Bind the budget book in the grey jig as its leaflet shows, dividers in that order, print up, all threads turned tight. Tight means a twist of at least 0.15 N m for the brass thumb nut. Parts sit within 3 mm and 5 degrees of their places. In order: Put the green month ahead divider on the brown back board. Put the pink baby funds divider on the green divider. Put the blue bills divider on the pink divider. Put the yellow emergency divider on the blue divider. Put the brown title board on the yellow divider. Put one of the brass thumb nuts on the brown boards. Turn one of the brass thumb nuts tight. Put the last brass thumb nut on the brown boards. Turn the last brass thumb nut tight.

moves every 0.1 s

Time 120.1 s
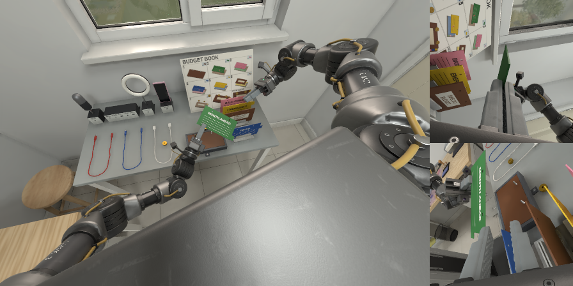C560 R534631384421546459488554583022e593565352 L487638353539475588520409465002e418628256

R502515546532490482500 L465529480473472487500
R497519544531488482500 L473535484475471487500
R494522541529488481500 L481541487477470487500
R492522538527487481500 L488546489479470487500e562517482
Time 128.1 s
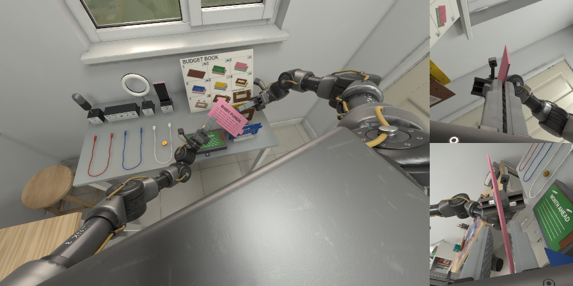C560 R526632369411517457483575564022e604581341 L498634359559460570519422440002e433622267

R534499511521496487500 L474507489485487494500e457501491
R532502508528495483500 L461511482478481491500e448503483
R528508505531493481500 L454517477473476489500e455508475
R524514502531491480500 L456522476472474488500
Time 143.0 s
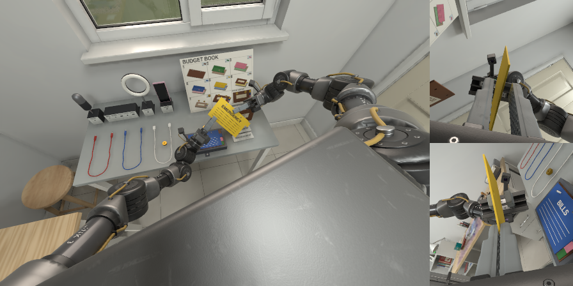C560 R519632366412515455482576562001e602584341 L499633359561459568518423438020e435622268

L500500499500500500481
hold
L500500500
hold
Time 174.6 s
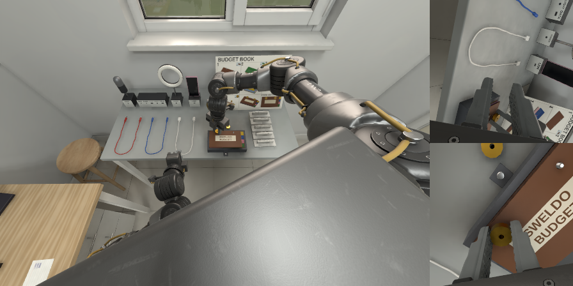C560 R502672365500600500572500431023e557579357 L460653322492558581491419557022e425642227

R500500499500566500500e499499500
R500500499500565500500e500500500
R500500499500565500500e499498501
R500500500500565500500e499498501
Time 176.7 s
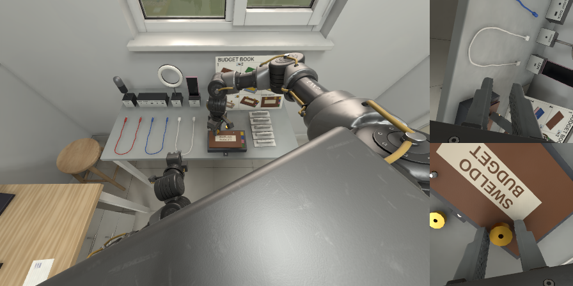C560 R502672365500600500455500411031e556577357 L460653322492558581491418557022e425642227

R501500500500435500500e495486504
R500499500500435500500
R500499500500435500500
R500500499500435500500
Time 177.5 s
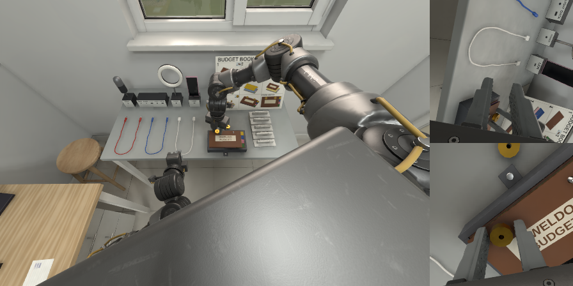C560 R502672365500600500594500466031e551567359 L460653322492558581491419557022e425642227

R500499500500436500500
R501500500500435500500
R501500500500435500500e495491501
R500500500500435500500e499497500
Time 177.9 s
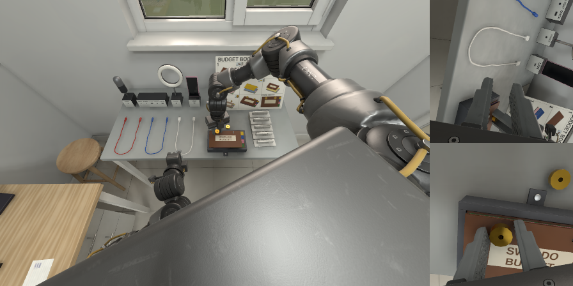C560 R502672365500600500588500548031e548563360 L460653322492558581491418557022e425642227

R499499499500436501500
R500499499500435501500e502501500
R500500500500435500500
R501500500500435500500e501502500
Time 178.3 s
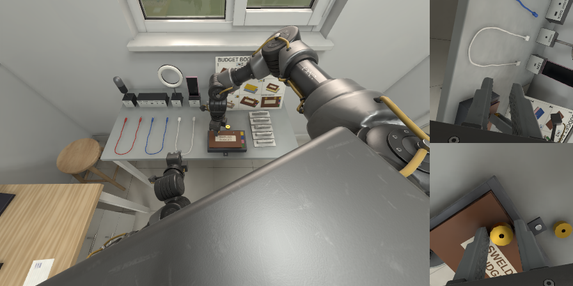C560 R502672365500600500533500595031e548563360 L460653322492558581491418557022e425642227

R499500500500435500500
R500500500500435500500e502502500
R500500500501435500500e501501500
R500500500500436500500e502502500
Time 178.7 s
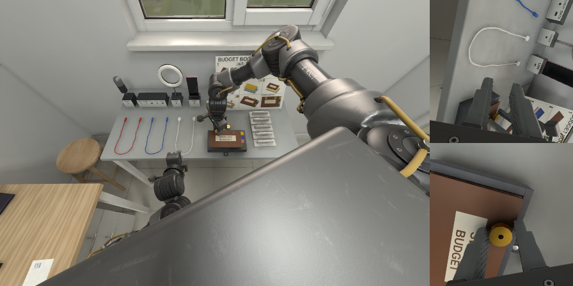C560 R502672365500600500442500581031e548562360 L460653322492558581491419557022e425642227

R500500499500436500500
R500499500500447500500
R500499500500470500500
R500499500500490500500
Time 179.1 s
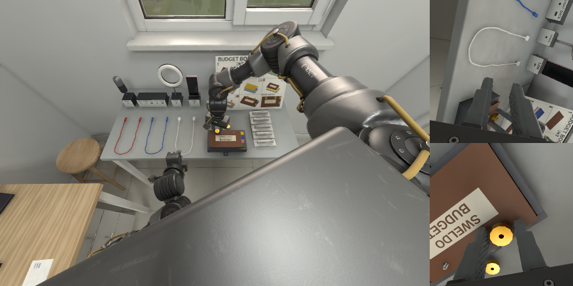C560 R502671365500600500407500536031e547560360 L460653322492558581491418557022e425642227

R500500500
hold
R500500500500500500469
hold
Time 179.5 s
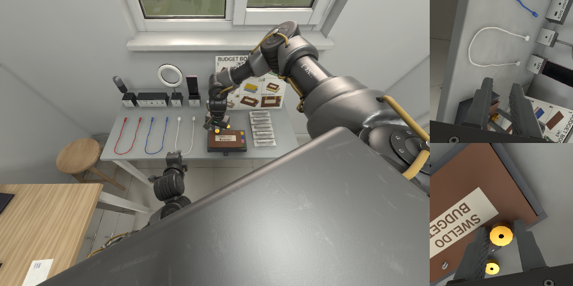C560 R502671365500600500407500536031e547560360 L460653322492558581491418557022e425642227

hold
R500500500
R500500500500504500500
R500500500500524500500
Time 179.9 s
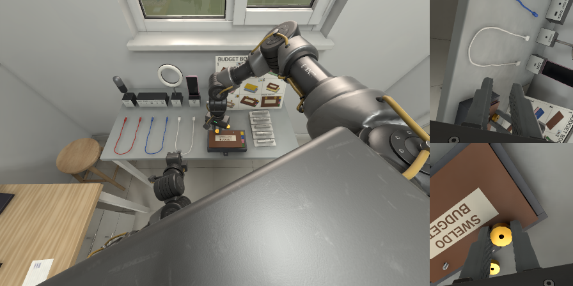C560 R502671365500600500408500539023e547560360 L460653322492558581491418557022e425642227

R500500500500546500500
R500500500500561500500
R500500500500564500500
R500500500500565500500
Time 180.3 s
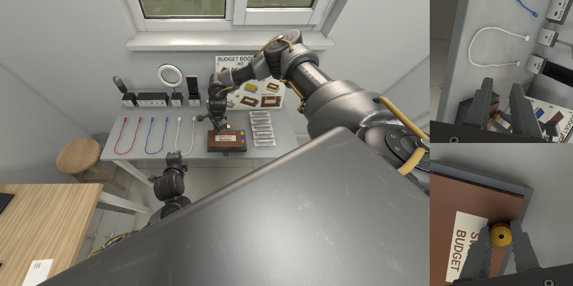C560 R502671365500600500451500587023e550565360 L460653322492558581491419557022e425642227

R500500500500565500500
R500500499500565500500
R500500500500565500500
R500500500500564500500
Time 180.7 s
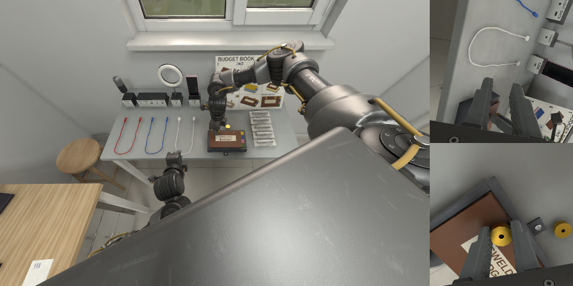C560 R502671365500600500543500590023e553570359 L460653322492558581491419557022e425642227

R500500500500565501500e506511497
R500500499500565500500
R500500499500565500500
R500500499500565500500
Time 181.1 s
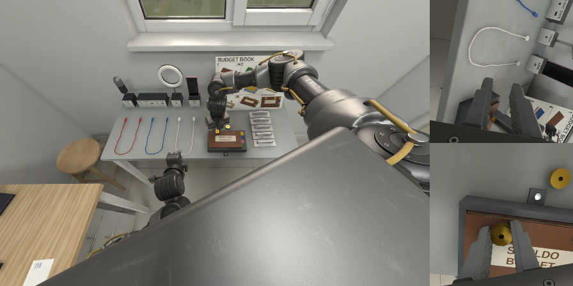C560 R502672365500600500596500528023e555575358 L460653322492558581492418557022e425642227

R500500500500565500500
R500500500500565500500e503510497
R500500500500564500500e502503499
R500500500500565500500
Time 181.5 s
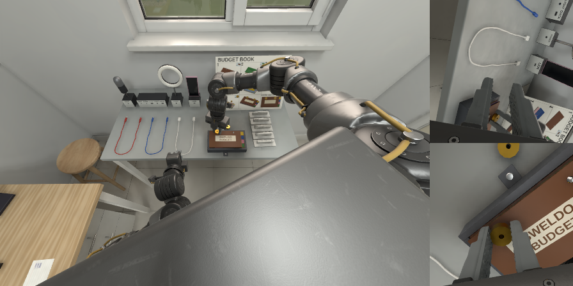C560 R502672365500600500590500456023e556579357 L460653322492558581491419557022e425642227

R500500500500565500500e500498501
R500500500500565500500
R500501500500564500500e499497501
R499501499500565500500e499499500
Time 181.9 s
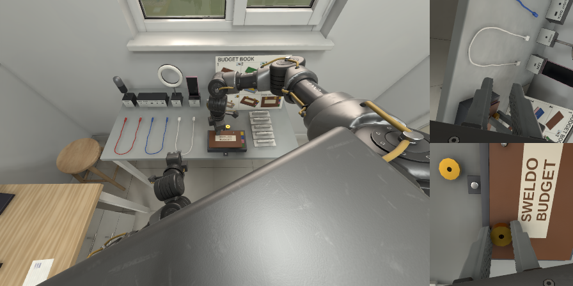C560 R502672365500600500527500404023e557579357 L460653322492558581491419557022e425642227

R499501499500565500500e498496501
R499501499500565500500
R500501500500565500500e501503499
R500501500500565500500e500500500
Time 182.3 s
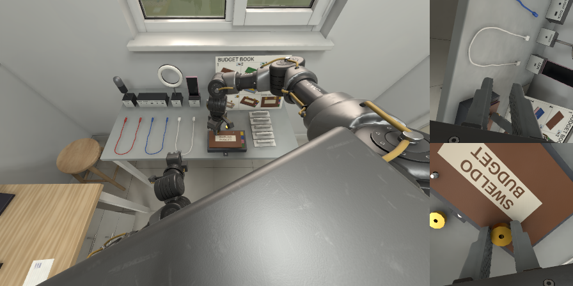C560 R502672365500600500437500422023e556579357 L460653322492558581491418557022e425642227

R500501500500562500500
R500501500500542500500
hold
R500501500500504500500
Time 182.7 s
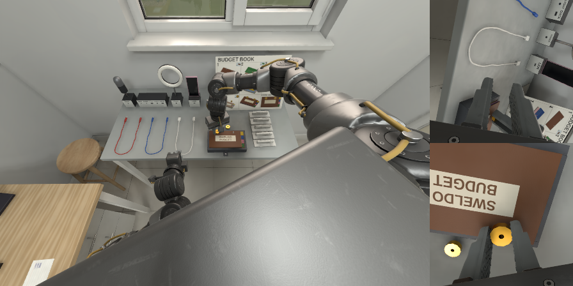C560 R502672365500600500409500460023e557580356 L460653322492558581491418557022e425642227

hold
hold
R500501500500500500510
R500501500500500500508
hold
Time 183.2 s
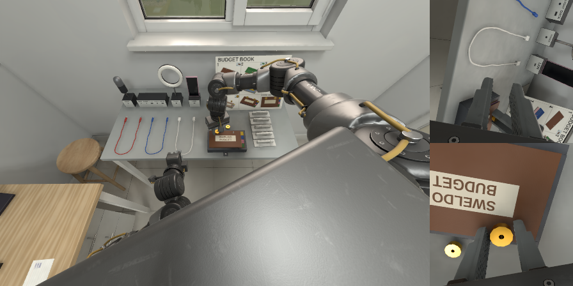C560 R502672365500600500408500460030e557580356 L460653322492558581491418557022e425642227

hold
R500499500500487500500
R500499500500465500500
R500499500500445500500e497487504
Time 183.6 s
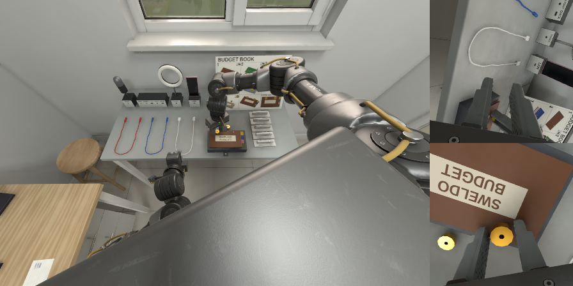C560 R502672365500600500422500437031e556579357 L460653322492558581491418557022e425642227

R500500500500437500500
R500499500500435500500
R500500500500435500500
R500499500500434500500
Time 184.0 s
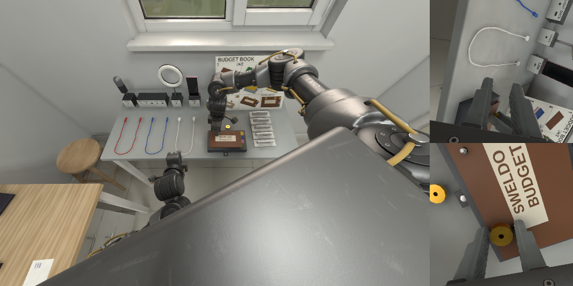C560 R502672365500600500496500400031e555575358 L460653322492558581491418557022e425642227

R500500500500435500500e494487503
R500499500500436500500
R500500500500435500500e493484503
R500500499500435500500
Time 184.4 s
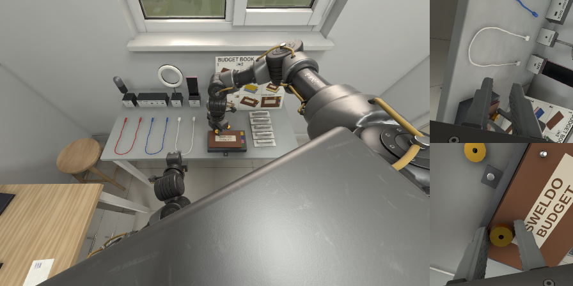C560 R502672365500600500572500431031e553570359 L460653322492558581491418557022e425642227

R500499500500435500500
R500500499500435500500
R500499500500436500500e491485502
R500500500500436500500
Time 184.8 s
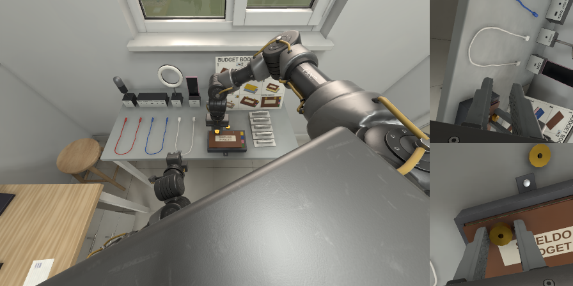C560 R502672365500600500600500507031e549565360 L460653322492558581491419557022e424642227

R500499501500435500500e495491501
R500500500500435500500e501500500
R500500499500435500500
R500500500500435500500e501501500
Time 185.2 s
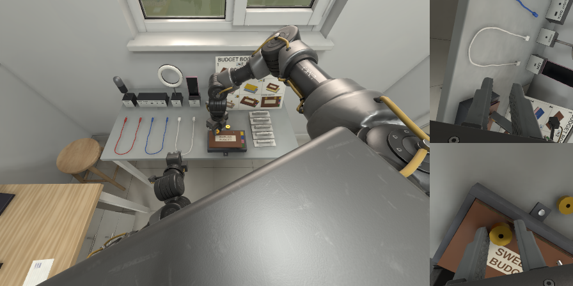C560 R502672365500600500560500580031e548563360 L460653322492558581491419557022e425642227

R500499500500435500500
R500500500500435500500e502501500
R500499500500435500500e500500500
R500500500500435500500e501502500
